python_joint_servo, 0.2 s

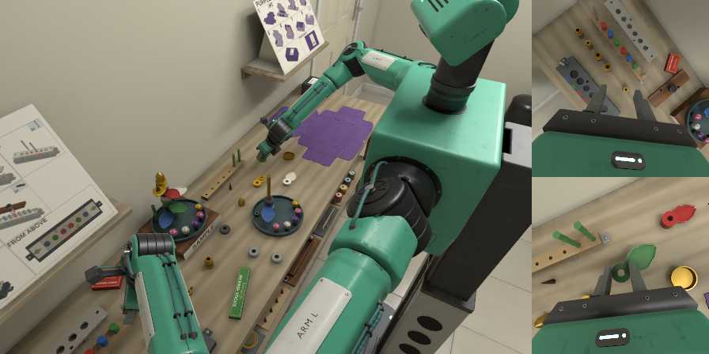R joints 79 44 -121 94 38 -50 -84, 644 -301 72, 49 -12 -86, -24 -97 0, 32. L joints 51 83 -64 117 55 -75 -100, 513 514 255, 33 28 -90, 65 -76 1, 51. Torso joints 783. Base. Camera 72 670 975, 37 -64 -67, -87 -49 0
right.servo_j([1.387, 0.762, -2.105, 1.649, 0.669, -0.866, -1.471])
right.gripper.move(0.032)
left.servo_j([0.893, 1.445, -1.121, 2.045, 0.953, -1.305, -1.739])
left.gripper.move(0.051)
torso.move(0.783)
base.move(0.000, 0.000, 0.000)

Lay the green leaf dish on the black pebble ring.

right.servo_j([1.387, 0.737, -2.073, 1.705, 0.685, -1.025, -1.312])
right.gripper.move(0.022)
